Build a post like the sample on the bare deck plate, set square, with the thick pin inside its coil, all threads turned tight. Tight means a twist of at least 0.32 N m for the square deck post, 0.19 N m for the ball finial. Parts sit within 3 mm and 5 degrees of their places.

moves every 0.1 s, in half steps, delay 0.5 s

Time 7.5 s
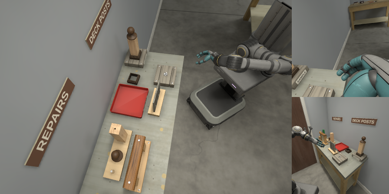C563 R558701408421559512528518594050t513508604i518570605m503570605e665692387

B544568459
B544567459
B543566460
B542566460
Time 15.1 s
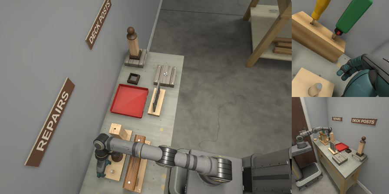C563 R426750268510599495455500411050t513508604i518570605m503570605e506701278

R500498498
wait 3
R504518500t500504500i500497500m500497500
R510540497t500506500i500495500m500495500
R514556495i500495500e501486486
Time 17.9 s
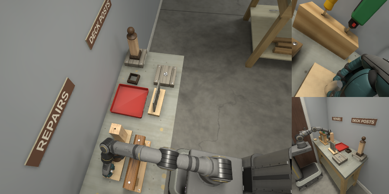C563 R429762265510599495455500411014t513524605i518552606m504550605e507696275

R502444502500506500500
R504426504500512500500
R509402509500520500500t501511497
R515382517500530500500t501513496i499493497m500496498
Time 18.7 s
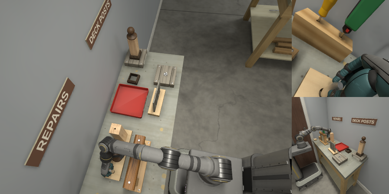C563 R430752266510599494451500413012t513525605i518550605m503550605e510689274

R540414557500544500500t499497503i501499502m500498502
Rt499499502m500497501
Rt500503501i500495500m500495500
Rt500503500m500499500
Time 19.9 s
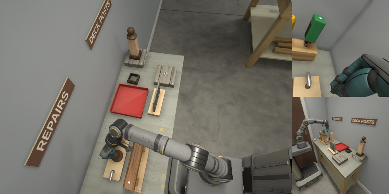C563 R439716280506599490415500447000t512536604i518542605m503542604e530667272

R458592437507542484500
R460592445507544484500
R469584458507542485500
R478570471505538486500
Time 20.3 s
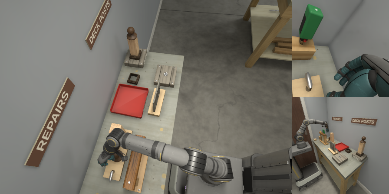C563 R435725272511599493408507461031t513518605i518562606m503561605e527669267

R489554485503530490500
R493538492501522492500
R498522500
R500508500500506498500
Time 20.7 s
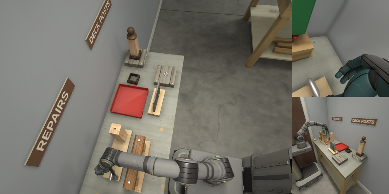C563 R429739263519598493403517483035t512516605i518563606m503563605e522674261

hold
hold
hold
R502514502
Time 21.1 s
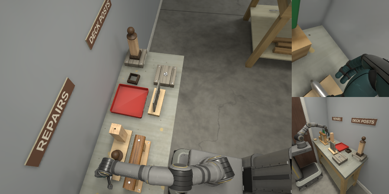C563 R426749260524597491403524501035t512515605i518563606m503563605e517680256

R502530502
R504546500
R506552500
R506552500
R506548500
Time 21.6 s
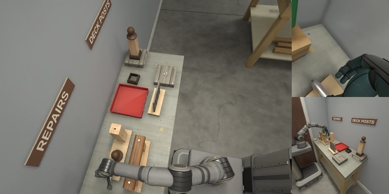C563 R426749260524597491403524502035t512515605i518563606m503563605e516680255

R506538500
R504528500
R502514500
hold
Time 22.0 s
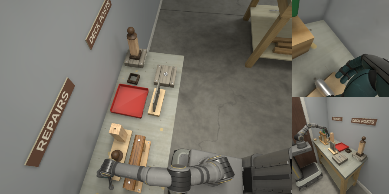C563 R427756260524597491403524502035t512515605i518563606m503563605e515682255

hold
Rt500504500i500497500m500498500
R502502500498500498500t500506500i500494500m500495500
Rt500506500
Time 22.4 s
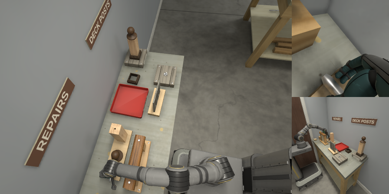C563 R428764259524597491403524502035t512515605i518563606m503563605e514683255

Rt500506500i500494500m500496501
Rt500505500i500494500m500496501
Rt500505500i500494500m500495500
Rt500505500i500494500m500495500
R502498500500498500500t500500499i500499500m500494500
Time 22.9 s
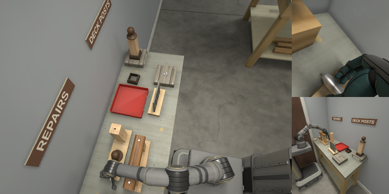C563 R428764259524597491403524502030t513518605i518561606m503560605e514683255

Rt500504499i500496499m500499500
R500500500500500500500t501511497i499492498m501498499
R500500502t502518495i499489497m501497498
R500500502500500500500t502519494i499489496m500495497
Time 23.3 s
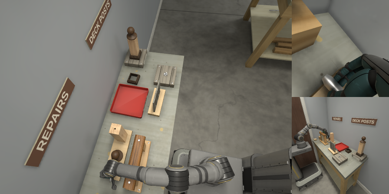C563 R428764259524596490403525502017t513524605i518554606m503554605e514684255

Rt502519494i499488496
Rm500494498
hold
hold
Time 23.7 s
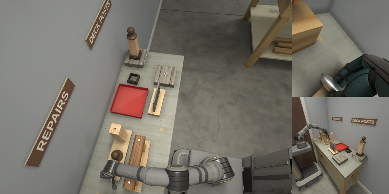C563 R428764259524597490403525502015t512525605i518552606m503552606e514684255

R500486502
R500470502e508492493
R500454502
R498442502
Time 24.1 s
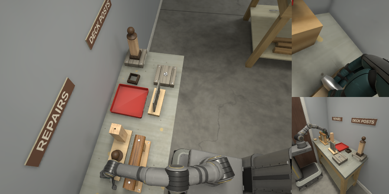C563 R428764259524597490403525502014t512526605i517552606m503552605e514684255

R498426506500502502500
R497408510
R495388514500504504500
R493372520500504504500
R494362528500506504500
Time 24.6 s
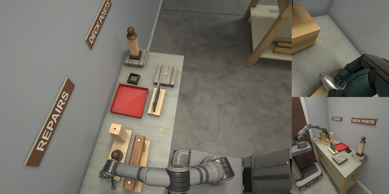C563 R428759259524596491403525502013t512526605i517552606m503552606e516682255

R494360536500508504500
R493368549500510506500
R494382557501510508500
R494410567501510510500
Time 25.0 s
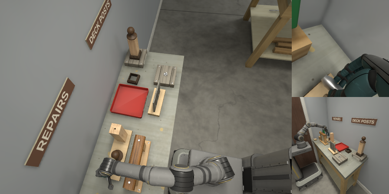C563 R427743261523597490403523503013t512526605i517552606m503552606e519677256

R497438568501510510500
R498466562501510508500
R499484550500508506500
R500494530
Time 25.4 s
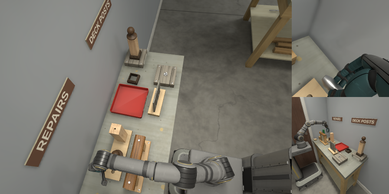C563 R426722266520598490402520507013t512526605i517552606m503552606e520676259

hold
hold
hold
B500497500
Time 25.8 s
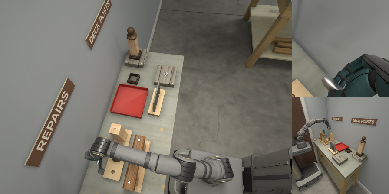C563 R425709278513599489402514514013t512526605i517552606m503552606e520676265

B500488500
B500475501
B500461501
B500450501
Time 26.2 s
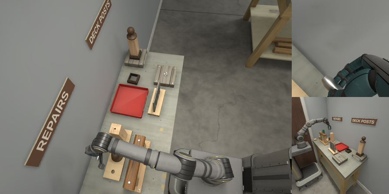C563 R425708281512599489402513515013t512526605i517552606m503552606e520675266

B500441501
B500436501
B500433501
B500434501
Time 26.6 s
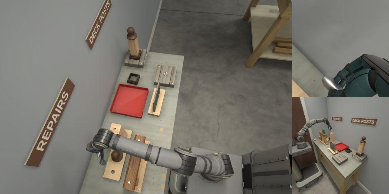C563 R426708287512599489402514515013t512526605i517552606m503552606e521675270

Rt501517494i500487495m500494497 B500438501
B500446501
B500455501
B499467501
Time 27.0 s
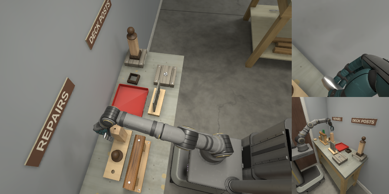C563 R432708311512599489402513515013t512526605i517552606m503552606e526675292

B499480500
Ri500489496m501495498
hold
hold
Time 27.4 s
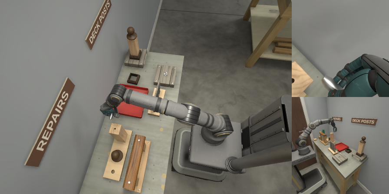C563 R437708334512599489402513515013t512526605i517551606m503552605e531675317

hold
R500498504
hold
hold
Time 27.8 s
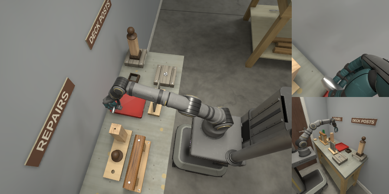C563 R438708341512599489402513515014t512526605i518551606m504552605e533675326

Rt503518494m500494497
hold
hold
R499504522500504502500
R501514542500506504500
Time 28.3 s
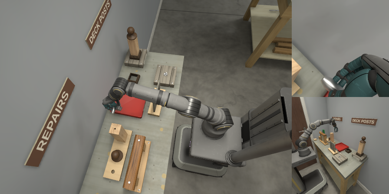C563 R438708341512599489402513515014t511526605i519551606m504552605e533676326

R501532568500510506500
R501550580503512508500
R502576590503514510500t504518494
R502598592503514510500
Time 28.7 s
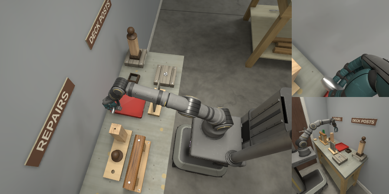C563 R438708341512599489402513515013t512526605i519551606m504552605e533676326

R504618588503514508500
R505628580503514508500
R506632566503512508500
R507630552502510506500
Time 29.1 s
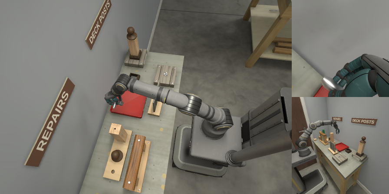C563 R438715352508599489403510521013t512526605i519551606m504552605e533675328

R506618536502508506500
R505600522502508504500
R503574512502506504500
R502554506
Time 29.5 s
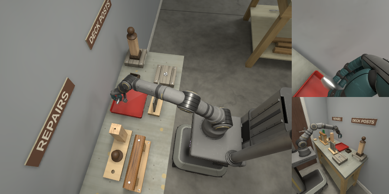C563 R438736367502599490404504529013t513526605i519551606m504552605e533676332

R502530502500502502500
hold
hold
hold
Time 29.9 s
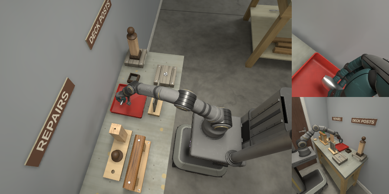C563 R439758374498600491406501534013t513526605i519551606m504552605e529681336

hold
R500512500
R500524500502500500500
R500536502
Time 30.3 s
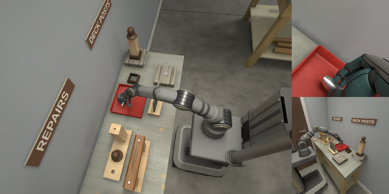C563 R439762374497600492406500535013t513526605i519551606m504552605e529682337

R500534502
R500528502502500498500
R500516500
hold
hold
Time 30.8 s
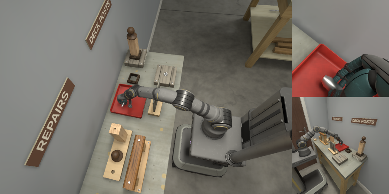C563 R439764374497600492406500535013t513526605i519551606m504552605e528683338

R500500500t504518494m500495499
hold
hold
Rt501510497i499494498m500498499
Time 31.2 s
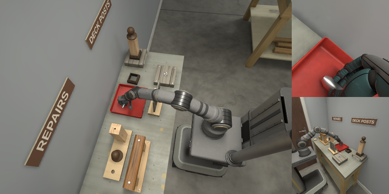C563 R439769374498600493406500535013t513525605i519551606m504552605e527685338

Rt499500500i500499500m500500499
Rt500499500i500501500m500501500
Rt500499500i500501500m500502500
R500502500504500500500t500498500i500502500m500503500
R500502498510502497500t500498500i500503500m500503500
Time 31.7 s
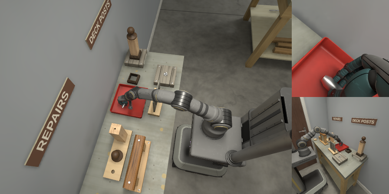C563 R439769374498600493406500535013t513525605i519551606m504552605e526685338

R500500496516502493500t500492499i500510499m500508500
R500498494523504490500
R497498492531504488500i499506499
R497500488537504485500t500498500i499502500
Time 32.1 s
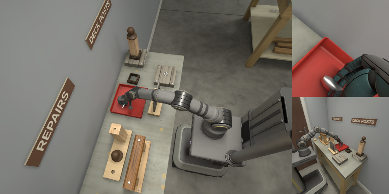C563 R439769374498600493406500535018t513523605i519553606m503554605e526685338

R495500486543504483500m500501500
R495502486545504483500e481564399
R495502488545504483500e484572409
R495502488541504483500
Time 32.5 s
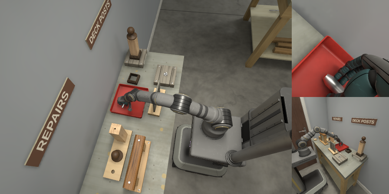C563 R439769374501600501407501536030t513518604i519561605m503560605e525686333

R495502490533504486500
R497502492525504490500
R498502496518502493500
R500502498514502495500
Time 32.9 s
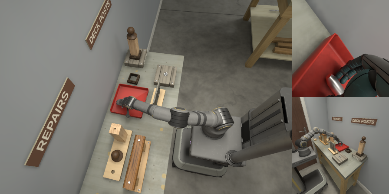C563 R439770372511596525408500539035t513515604i518563605m503562605e522693317

hold
hold
R500500502
Ri500499500
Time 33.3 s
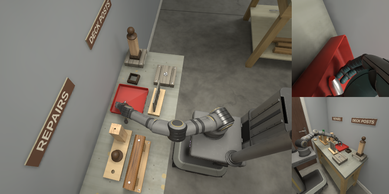C563 R438770371520587544409500541035t513515604i518563605m503562605e520704307

hold
hold
hold
hold
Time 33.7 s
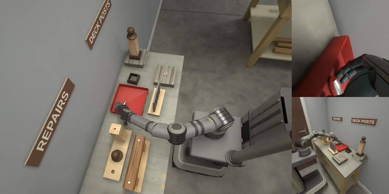C563 R438770371522584550409499542034t513515604i517563605m503562605e520707305

R502502504i501500500
hold
hold
R500502502500500498500
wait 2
R498500502500492498500t500505500i500495500m500495500
R496498500500486498500
Rt500505500m500495500
R498500500t500504500i500495500m500495500
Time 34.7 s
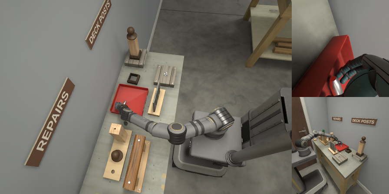C563 R438770371522584550409499541034t513515604i518563605m503562605e520707305

Rt500504500i500496500m500495500
Rt500504500i500495500m500495500
Rt500504500i500495500m500495500
Rt500504500i500495500m500495500
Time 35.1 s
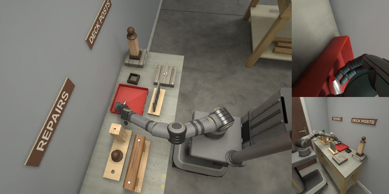C563 R437770371520584551407500537027t513519604i518559605m503558605e520706305

Rt500501500i500499500m500499500
Rt500506498i500497499m500499499
Rt501512496i499494497m500498498
R500500502t501515496i499492497m500496498
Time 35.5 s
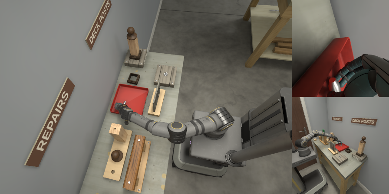C563 R437770371520584551407500536018t513523604i518554605m503553605e520706306

Rt501511497i500493498
Rt501508498i500494499m500497499
Ri500494498
hold
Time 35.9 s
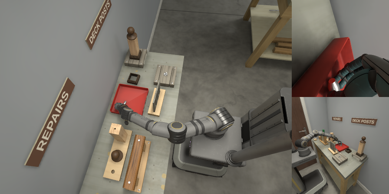C563 R437770371520584551407500536015t513524604i518552605m503551605e520706306

hold
R500484502
R500468502
R500456502
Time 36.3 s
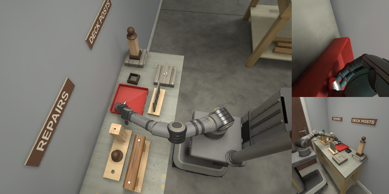C563 R437770371520584551407500536014t513525604i518552605m503551605e520706306

R502452500498500500500
R502448502496502500500t500509497i499493498
R502440506490506505500t501510497i499492498
R511434517479516509500t501511496i499491497m500499499
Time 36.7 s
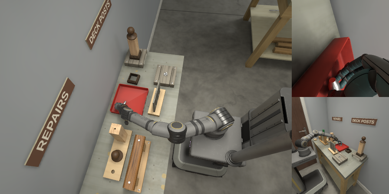C563 R437769371520584551407500536014t513525604i518552605m503551605e520705306

R526430530467526516500t501510497
R552428555457534523500t501511497i500489497m500498500
R577428575450538529500
R600436594450540533500
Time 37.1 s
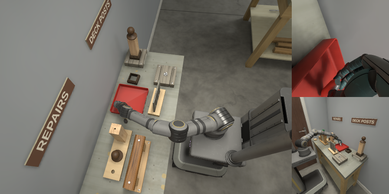C563 R437760371520585550407501536012t512526604i518553605m503548604e522699307

R615446603450540535500e567404566
R623460604456540537500
R627468604460538539500
R629478602464536538500
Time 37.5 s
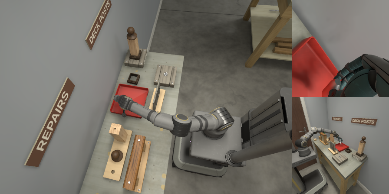C563 R441750375518593533412500548011t512527604i517553605m503548604e524690311

R633484599467536540500t503512496
R635490597469536542500
R637496593471536544500
R638504591473536546500
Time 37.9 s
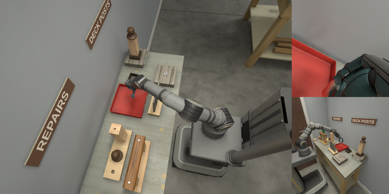C563 R462740393497600498429500570011t512526604i518552606m503547604e539670326

R638514585473538550500e533500550
R631526577478540554500
R619536566480540555500
R594544550485536549500t504511497i499489496m500499499
